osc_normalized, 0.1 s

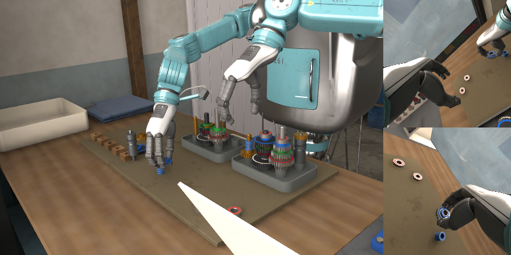R 651 6 873, 0 0 -100, 90 43 0, 30, tips 15 23 125, 24 68 126, 7 68 126. L 568 191 1014, 0 0 -100, -100 1 0, 63, tips 15 -8 124, 24 -85 125, 7 -85 125. Base. Camera 1048 652 1227, -57 -75 -34, -78 62 -6

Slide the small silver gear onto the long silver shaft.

[-0.124, -0.016, 0.078, 0.002, -0.006, 0.100, 0.67, -0.001, 0.006, 0.001, 0.000, 0.000, 0.000, 0.000, 0.000, 0.000, 0.000, 0.000, 0.000, 0.000, 0.000, 0.000, -0.32, 0.000, 0.000, 0.000, 0.000, 0.000, 0.000, 0.000, 0.000, 0.000, 0.000, 0.000, 0.000]
